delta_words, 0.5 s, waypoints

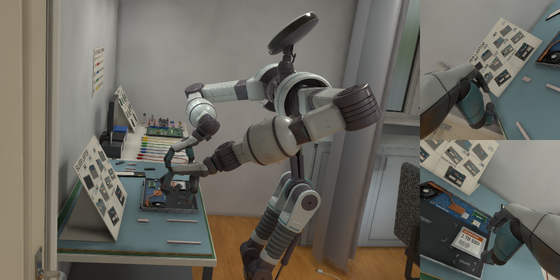R -78 654 1911, -1 100 0, -100 -1 -6, 60, tips 22 17 153, 34 98 155, 9 99 155. L -71 585 1375, -34 91 -23, 94 30 -19, 16, tips 24 -32 133, 26 -84 135, 9 -54 93. Base. Camera 751, 3 25 97, 99 -11 0

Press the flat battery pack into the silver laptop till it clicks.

R right 0 close 1t500500500i500500500m500500500 L right 0 open 1t500500500m500500500 B540494482
